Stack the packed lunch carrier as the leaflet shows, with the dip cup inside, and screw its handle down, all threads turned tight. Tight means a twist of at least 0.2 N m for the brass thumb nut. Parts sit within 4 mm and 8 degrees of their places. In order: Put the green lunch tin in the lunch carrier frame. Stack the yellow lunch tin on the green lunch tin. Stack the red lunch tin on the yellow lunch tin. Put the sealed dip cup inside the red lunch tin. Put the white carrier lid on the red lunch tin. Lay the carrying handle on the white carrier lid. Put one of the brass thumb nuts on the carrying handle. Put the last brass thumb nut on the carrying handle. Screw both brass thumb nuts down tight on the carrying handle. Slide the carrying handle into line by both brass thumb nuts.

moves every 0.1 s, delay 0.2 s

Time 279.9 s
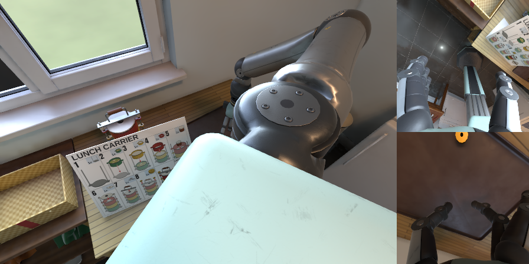C555 R538682392500600500459500409036t500470645i523603629m500524646r477602629e579557354 L390574244501600499550500587126t500576645i523426647m500426647r477426647e407491171 E440554

R541515475500510500500i500501499e501487499 Le499500502
R532514479500508500500e496491503
R521511484501505500500e494496505
R511505491
R504501496
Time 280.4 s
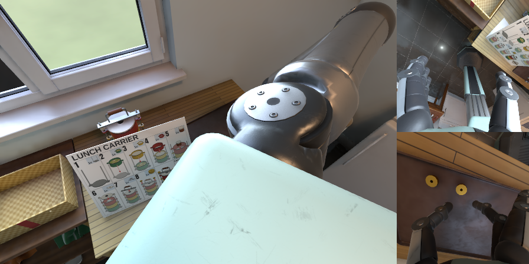C555 R564692379501600500441500419038t500471645i523601631m500526646r477601630e583552351 L390574245500600499550500587126t500576645i523426647m500426647r477426647e407491171 E440554

hold
hold
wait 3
R499499499
hold
hold
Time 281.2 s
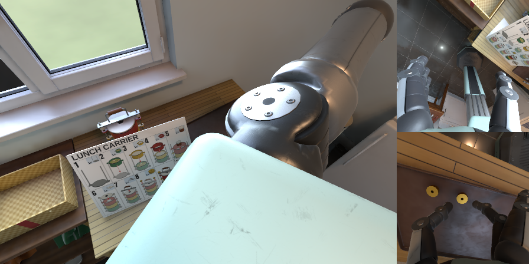C555 R567694376501600501440501420038t500471645i523601631m500526646r477601630e582551352 L390574245500600499550500587126t500576645i523426647m500426647r477426647e407491171 E440554

hold
R501505499499498501500
R501512500499495501500e484506512
R501514500e483508514
R500513499500498500500e486508511
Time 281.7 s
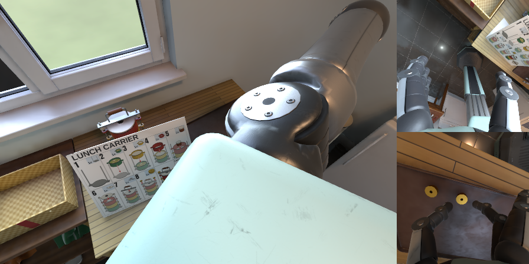C555 R566696377500600500441500419038t500471645i523601631m500526646r477601630e581552353 L390574245500600499550500587126t500576645i523426647m500426647r477426647e407491171 E440554

R500509499e489507509
R501506499e491505506
R500503498
hold
hold
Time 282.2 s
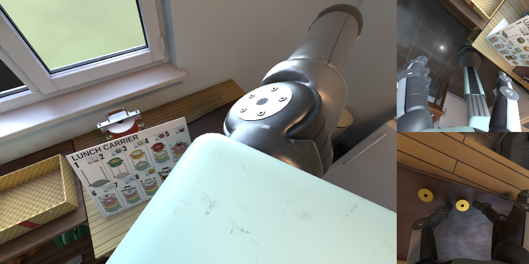C555 R567702376500600499444499417038t500471645i523601631m500526646r477601630e574556358 L390575244500600499550500587126t500576645i523426647m500426647r477426647e407491171 E440554

hold
Rt500503500m500497500
Rt500505500m500495500
hold
Rt500505500m500495500
Rt500505500m500495500
Rt500505500
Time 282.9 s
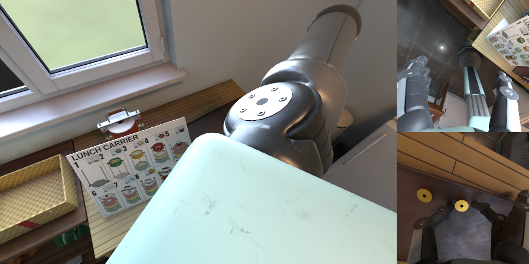C555 R566702376500600500444500417030t500474645i523601631m500523646r477601630e574556358 L390575245500600499550500587126t500576645i523426647m500426647r477426647e407491171 E440554

Rt500505500m500495500
Rt500502499m500497499r500501499
Rt500505498i500499500m500490497r500499501
Rt500509497i500496503m500485494r500496503
Rt500510497i500493505m500484494r500493506
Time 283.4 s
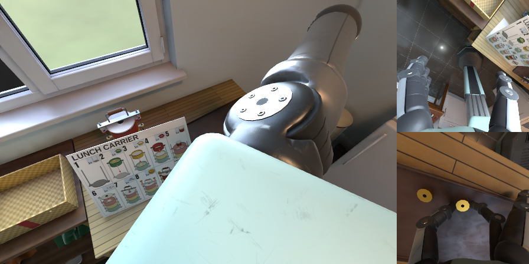C555 R567702376500600500444500417023t500478645i523601631m500519647r477601631e574556358 L390575244500600499550500587126t500576645i523426647m500426647r477426647e407491171 E440554

Rt500511497i500494504m500484494r500493505
Ri500496503r500494505
Rr500493505
R500497500i500501499r500493504e497498502 Le500500502
R499489501i500501499r500496503e503492498
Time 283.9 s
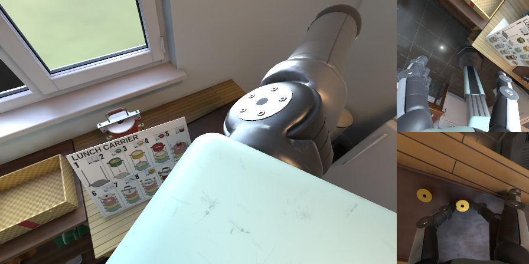C555 R566702376500600500444500417021t500479645i523589640m500518646r477593637e574556358 L390575244500600499550500587126t500576645i523426647m500426647r477426647e407491171 E440554

R496480503500499500500r500497502e507486495 Le500500502
R483475512500494500500i500502499r500496502
R474475519500490500500r500499500
R465476525500488500500r500499500
R461477526500487500500r500497501
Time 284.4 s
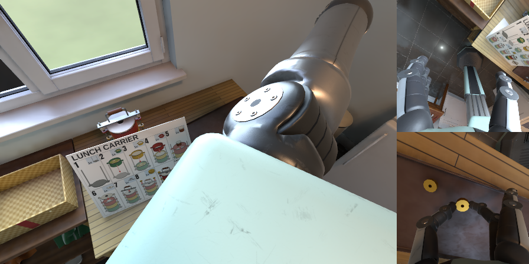C555 R563695379500600500447500415021t500479645i523586642m500518646r477586642e575551357 L390574244500600499550501587126t500576645i523426647m500426647r477426647e407491171 E440554

R458478525500486500500
R457478523500486500500r500495502
R456478521500486500500r500495502
R456478520500486500500
R455479517500487500500
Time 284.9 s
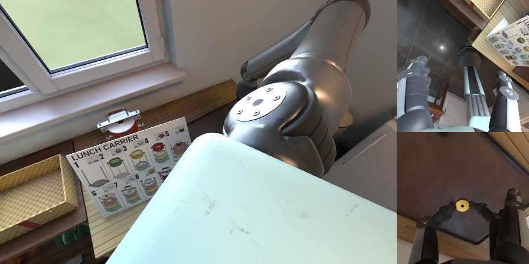C555 R542683393500600500470500405021t500479645i523588641m500518646r477581643e573551358 L390574244500600499550501587126t500576645i523426647m500426647r477426647e407491171 E440554

R455479515500487499500
R453479513500487499500
R452479512500487500500
R452479509500486500500
R451479507500486500500
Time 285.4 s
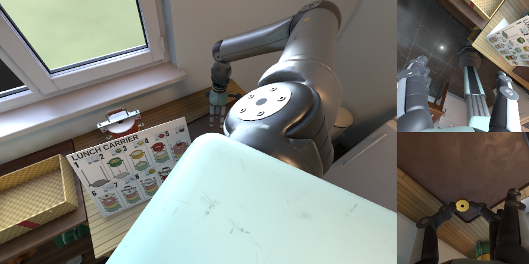C555 R517671403500600500495500400021t500479645i523588641m500518646r477578645e564557364 L390574244500600499550500587126t500576645i523426647m500426647r477426647e407491171 E440554

R451480505500486500500e466507512
R451480503500486500500e463505511
R449479502500487500500
R451481498500487499500
R450481495500486500500
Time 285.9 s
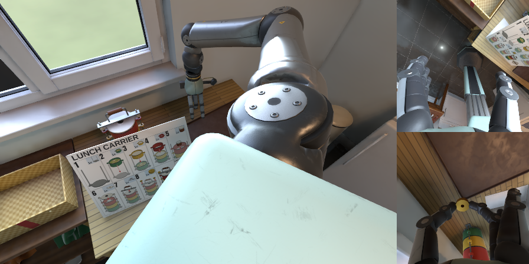C555 R493661407500600499519499402021t500479645i523588641m500518646r477578645e548561370 L391574244500600499550501587126t500576645i523426647m500426647r477426647e407491171 E440554

R450482493500486500500e457495504
R450482491500487500500e455487502
R450481489501487500500e455482500
R452483486501486500500e455481498
R452484485500486500500e452480495
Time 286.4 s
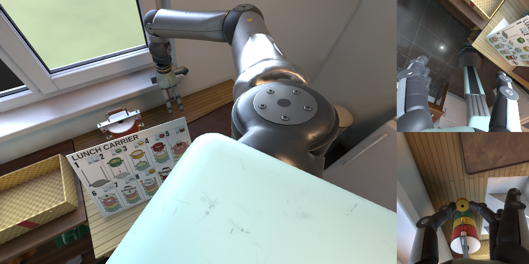C555 R463651405500600499546499411021t500479645i523588641m500518646r477578645e525560373 L391574244500600499550501587126t500576645i523426647m500426647r477426647e408491171 E440554

R451484482500487500500e451478492
R453485480500487500500e452478488
R453486478500486501500e454481485
R454488476501486501500e456489483
R455489473501486500500
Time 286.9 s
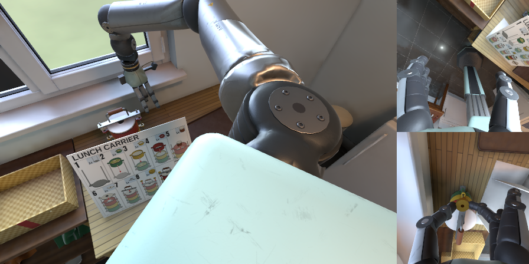C555 R436643396501600499567499426021t500479645i523588641m500518646r477578645e501549370 L391575244500600499550501587126t500576645i523426647m500426647r477426647e408491171 E440554

R457491471500487500500
R457494468500487501500
R458496467500486501500
R461501466500486500500
R466507467500488500500
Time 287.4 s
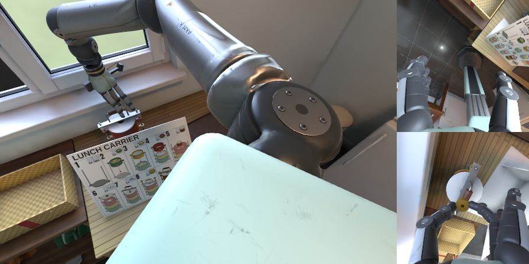C555 R412638382500600500584500446021t500479645i523588641m500518646r477578645e479545360 L391574244500600499550500587126t500576645i523426647m500426647r477426647e408491171 E440554

R477513475500490500500
R488515485500493501500
R497510494500497501500
hold
R502499500
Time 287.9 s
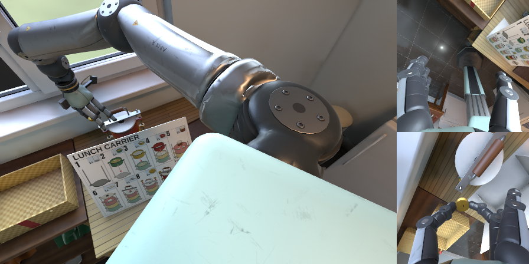C555 R396643369501600500594499465021t500479645i523588641m500518646r477578645e465549349 L391575244501600499550500587126t500576645i523426647m500426647r477426647e409491171 E440554

hold
hold
hold
hold
hold
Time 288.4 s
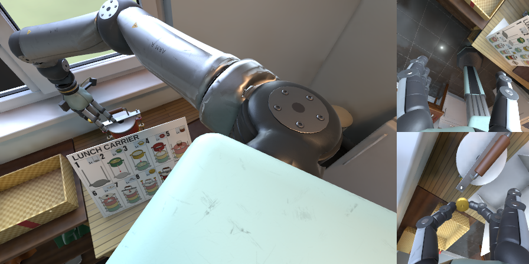C555 R395644368500600500594500465021t500479645i523588641m500518646r477578645e464549348 L391574244500600499550500587126t500576645i523426647m500426647r477426647e408491171 E440554

hold
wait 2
R503499499
hold
R503498499
hold
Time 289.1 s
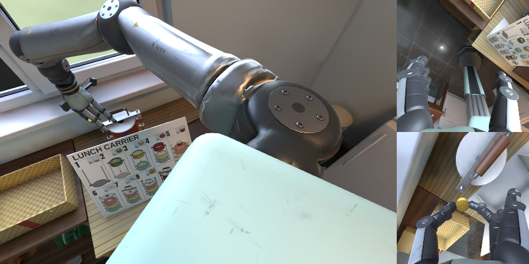C555 R396644368500600500594500465021t500479645i523588641m500518646r477578645e465549348 L391575244500600499550500587126t500576645i523426647m500426647r477426647e408491171 E440554

R502499499
R502500500
R504506505
R506511511
R506512510
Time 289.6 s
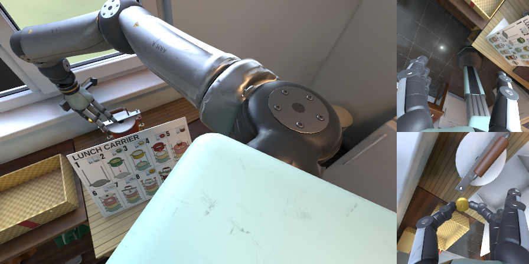C555 R396644368500600500594500465021t500479645i523588641m500518646r477578645e465549349 L391574244500600499550500587126t500576645i523426647m500426647r477426647e408491171 E440554

R503510506
R502508502
R502505499
R502503498
R502503498
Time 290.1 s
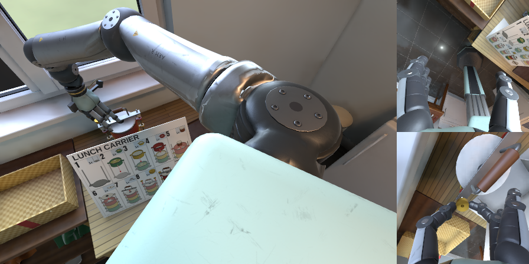C555 R397650372500600499594500465021t500479645i523588641m500518646r477578645e464554348 L391575244500600499550500587126t500576645i523426647m500426647r477426647e408491171 E440554

R502504499
R502504499
hold
hold
hold
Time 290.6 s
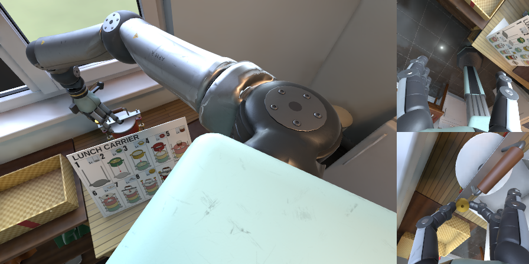C555 R397652373500600500594500465021t500479645i523588641m500518646r477578645e464555348 L391574244500600499550500587126t500576645i523426647m500426647r477426647e408491171 E440554

R502493499
R502484499
R501479499
R502479498
R502487498
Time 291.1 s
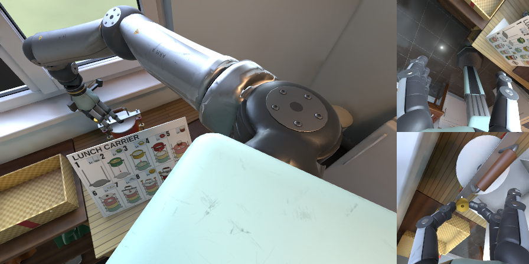C555 R397648373500600500594500465021t500479645i523588641m500518646r477578645e465553349 L391575244501600499550500587126t500576645i523426647m500426647r477426647e408491171 E440554

R502494499500500499500
R502499499
hold
hold
hold
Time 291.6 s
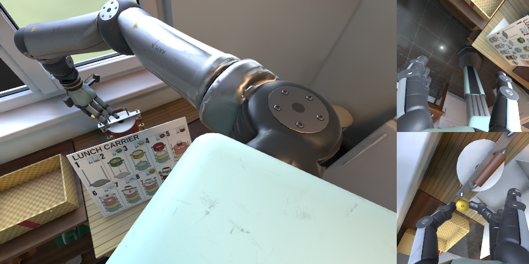C555 R397644373501600500594499465021t500479645i523588641m500518646r477578645e464550348 L391574244500600499550500587126t500576645i523426647m500426647r477426647e408491171 E440554

R501498493
R500498489
R500498488
R500499489501499500500
R500499493
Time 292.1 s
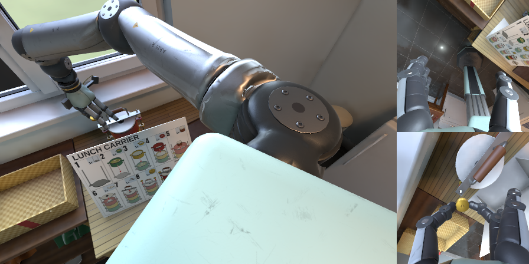C555 R397643370501600500594499465021t500479645i523588641m500518646r477578645e465549349 L391574244500600499550500587126t500576645i523426647m500426647r477426647e408491171 E440554

hold
hold
hold
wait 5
R503506506
R504513512
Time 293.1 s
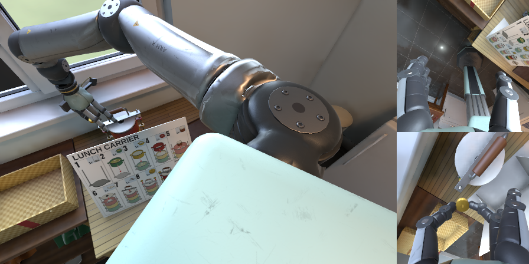C555 R396643368501600500594499466021t500479645i523588641m500518646r477578645e465549349 L391575244500600499550500587126t500576645i523426647m500426647r477426647e408491171 E440554

R503515511
R502511506
R502508502
R502505499500500501500
R502504498
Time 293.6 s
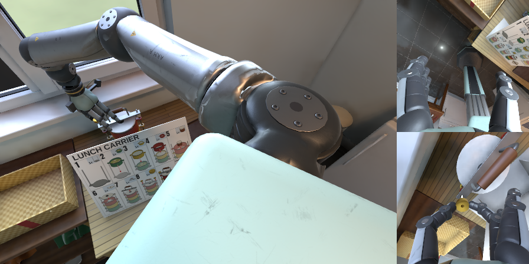C555 R397649372501600500594499466021t500479645i523588641m500518646r477578645e463553347 L391575244500600499550500587126t500576645i523426647m500426647r477426647e408491171 E440554

R502503499t500511496m500485495
R502503499
R502504499
hold
hold
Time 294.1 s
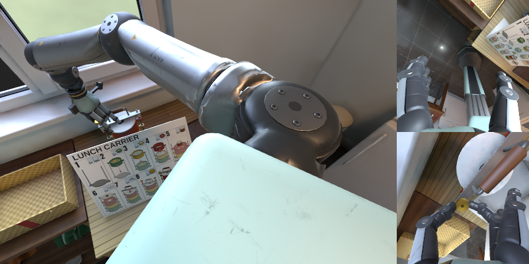C555 R397652372500600500594500466021t500479645i523588641m500518646r477578645e463555347 L391574244500600499550500587126t500576645i523426647m500426647r477426647e408491171 E440554

hold
R502502499
R502505499500504501500
R502504499500520501500
R502501499500537501500
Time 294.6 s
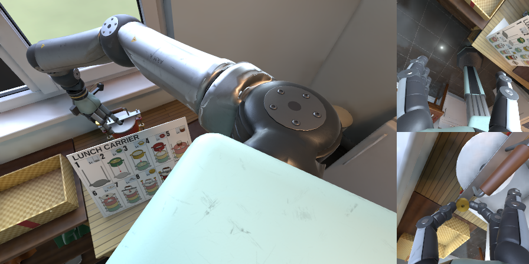C555 R397654372500600500594500466021t500480645i523588641m500518647r477578645e463556347 L391574244500600499550500587126t500576645i523426647m500426647r477426647e408491171 E440554

R502500499500545500500
R502500499500547500500
R502500498500547500500
R503500499500547500500
R503500498501546500500e497503496
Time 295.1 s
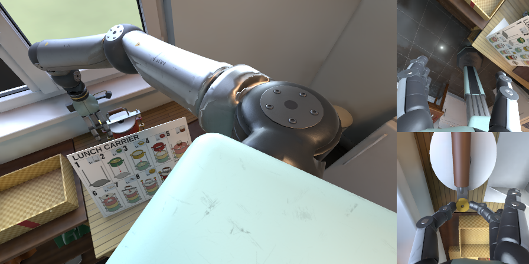C555 R397655373500600500546500411021t500479645i523588641m500518646r477578645e463560347 L391575244500600499550500587126t500576645i523426647m500426647r477426647e408491171 E440554

R502500498501547500500e497498496
R502500499500547501500
R502499498500544500500e496502494
R503500498500527500500
R502500498501510500500
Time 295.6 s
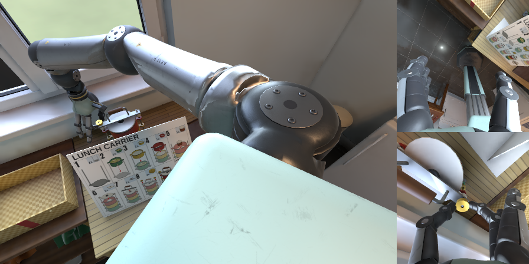C555 R396654373499600500461500408021t500479645i523588641m500518646r477578645e463561347 L391574244501600499550500587126t500576645i523426647m500426647r477426647e408490171 E440554

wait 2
Rt500508497m500489496
R502500498500499500500t500503499m500496499
Rt500499500m500501500
hold
Rt500499500m500501500
Rm500501500
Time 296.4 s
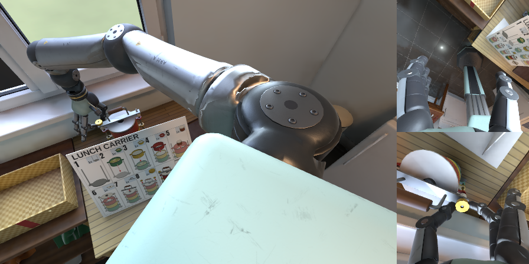C555 R396654372500600501446500416023t500478645i523588641m500518646r477578645e463560347 L391573244500600499550500587126t500576645i523426647m500426647r477426647e409490171 E440554

R502498499t500497500m500503500
Rt500493500i500505497m500507500r500508496
Rt500493500i500506496r500514493
Rt500496500i500506496m500505500r500514492
Rt500499500i500506495r500513491
R502491499i500505496r500512491
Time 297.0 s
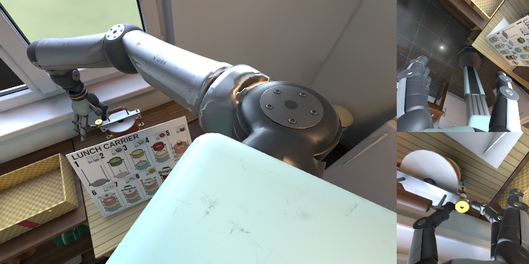C555 R397654372500600501447501415032t500473645i523590639m500523647r477581643e463560347 L391573244500600499550500587126t500576645i523426647m500426647r477426647e409490171 E440554

R502477499i500507494e500483500
R505467501i500506494r500506495e503473505
R512465504i500505496e510470510
R524473511e521476518
R538482520499501500500e533482525
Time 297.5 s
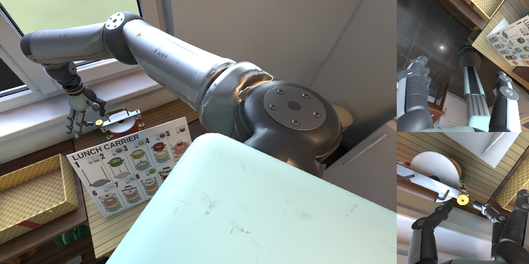C555 R397646373500600501447501415038t500471645i523600632m500527647r477601631e465554349 L391574244500600499550500587126t500576645i523426647m500426647r477426647e409491171 E440554

R548492524
R551498525
R552503522500501500500
R552505520
R552506518
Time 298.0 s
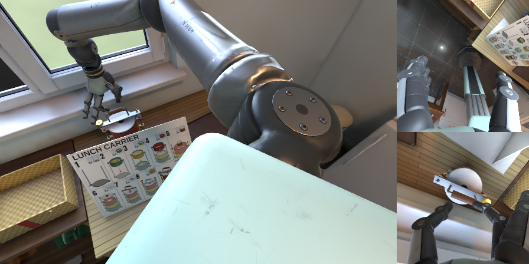C555 R417638383500600501446500416038t500471645i523603629m500527647r477602629e485545363 L391574244500600499550500587126t500576645i523426647m500426647r477426647e408491171 E440554

R552508515
R553510514500501499500
R553511513
R553512512
R553512510500501500500
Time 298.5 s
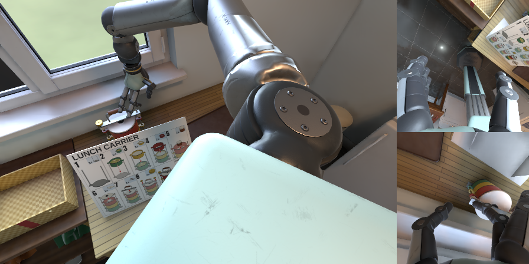C555 R445643394499600501445500417038t500471645i523603629m500527647r477602629e512547372 L391574244500600499550500587126t500576645i523426647m500426647r477426647e408491171 E440554

R553513508
R553513506
R553514505500501500500
R552514503
R553515502500501499500
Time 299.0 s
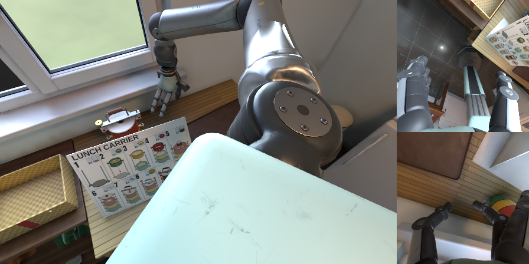C555 R474651400499600501444500417038t500471645i523603629m500527647r477602629e537551372 L391574244500600499550500587126t500576645i523426647m500426647r477426647e408491171 E440554

R553515501
R553516500
R554516498500501500500
R553516497
R552517495
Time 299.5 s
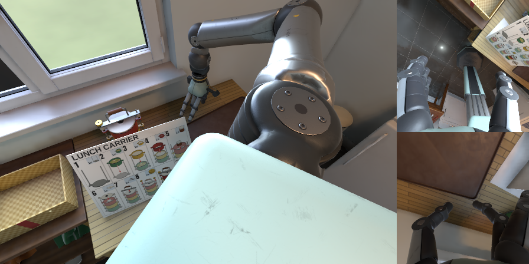C555 R502660402500600500443500418038t500471645i523603629m500527647r477602629e559556366 L391574244500600499550500587126t500576645i523426647m500426647r477426647e407491171 E440554

R552517494e529508481
R553517492500501500500e529508480
R551517491e526505480
R553518490e523503481
R552519488501501500500e522502480
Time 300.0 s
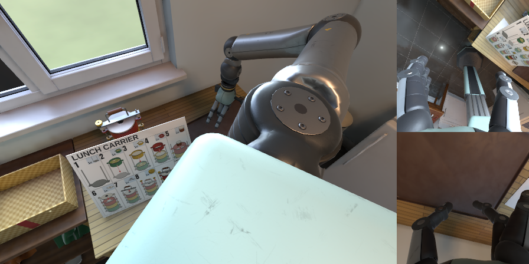C555 R531670400500600500442500419038t500471645i523603629m500527647r477602629e577560356 L391574244500600499550500587126t500576645i523426647m500426647r477426647e407491171 E440554

R550519487e519503482
R550519486500501500500e517502482
R549519484e515501483
R548520482e513502485
R545522482e511504485
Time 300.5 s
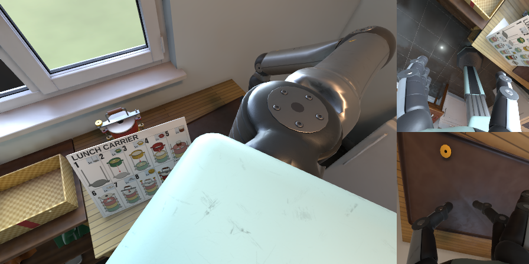C555 R558681395500600500440500420038t500471645i523603629m500527647r477602629e589561345 L390574244500600499550500587126t500576645i523426647m500426647r477426647e407491171 E440554

R537521484501501500500
R527518487
R515512492
R506505496
hold
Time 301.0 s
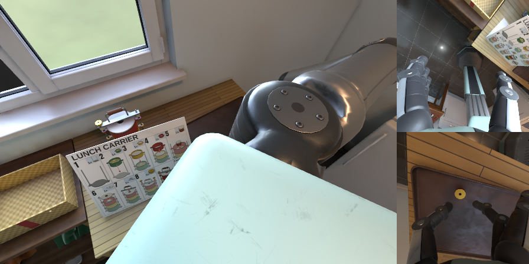C555 R579692387499600500439500420038t500471645i523603629m500527647r477602629e594563338 L390574245500600499550500587126t500576645i523426647m500426647r477426647e407491171 E440554

hold
hold
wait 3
R499499499
hold
hold
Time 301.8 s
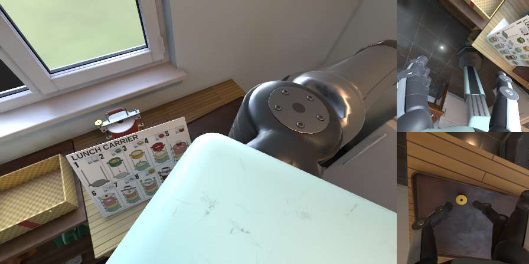C555 R581694386500600501439500421038t500471645i523603629m500527647r477602629e594564338 L390574245500600499550500587126t500576645i523426647m500426647r477426647e407491171 E440554

hold
R500502500500504499500
R501507501499508499500e501521493
R501511502499508500500e504540482
R500514499500506500500e503543479
